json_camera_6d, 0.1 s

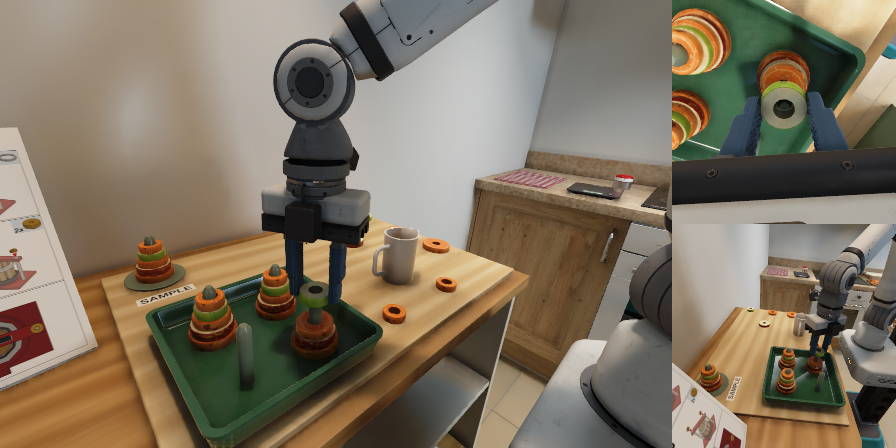R -25 76 383, -3 94 34, 95 14 -29, 39. Base. Camera 306, 4 -94 -34
{"arm": {"position": [-0.025, 0.076, 0.383], "rotation": [0.320, -0.315, 0.894, 0.947, 0.135, -0.292], "gripper": 0.039}, "base": [0.000, 0.000, 0.000]}

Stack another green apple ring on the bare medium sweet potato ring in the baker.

{"arm": {"position": [-0.026, 0.095, 0.390], "rotation": [0.320, -0.314, 0.894, 0.947, 0.137, -0.291], "gripper": 0.036}, "base": [0.000, 0.000, 0.000]}
